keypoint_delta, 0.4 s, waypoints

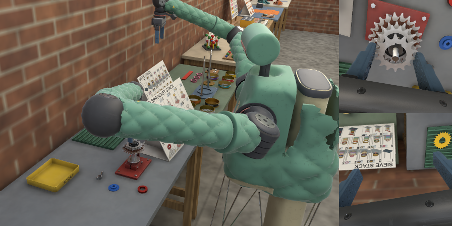R -38 477 1935, 0 100 0, -20 0 -98, 110. L -126 750 1293, 0 100 0, -36 0 -93, 59. Base. Camera 1738, 2 44 90, 100 -4 0

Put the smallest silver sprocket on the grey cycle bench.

R500500501 L498475464502499505496500490 B500500500
